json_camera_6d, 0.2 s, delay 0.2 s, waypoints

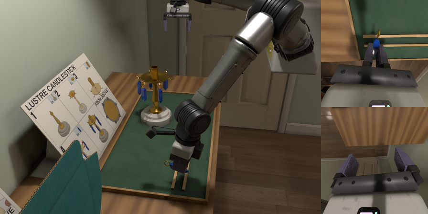R 75 -354 1376, 0 88 48, -100 -2 4, 94. L 58 169 888, -14 82 56, 37 -48 80, 12. Base. Camera 676, -3 -86 -50
{"right": {"position": [0.075, -0.354, 1.376], "rotation": [-0.047, 0.478, -0.877, -0.999, -0.024, 0.040], "gripper": 0.094}, "left": {"position": [0.058, 0.169, 0.888], "rotation": [-0.917, -0.319, 0.240, 0.374, -0.476, 0.796], "gripper": 0.012}, "base": [0.000, 0.000, 0.000]}

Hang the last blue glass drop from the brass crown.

{"right": {"position": [0.075, -0.354, 1.376], "rotation": [-0.047, 0.479, -0.877, -0.999, -0.025, 0.040], "gripper": 0.094}, "left": {"position": [0.067, 0.131, 0.912], "rotation": [-0.765, -0.591, 0.257, 0.567, -0.429, 0.704], "gripper": 0.000}, "base": [0.000, 0.000, 0.000]}
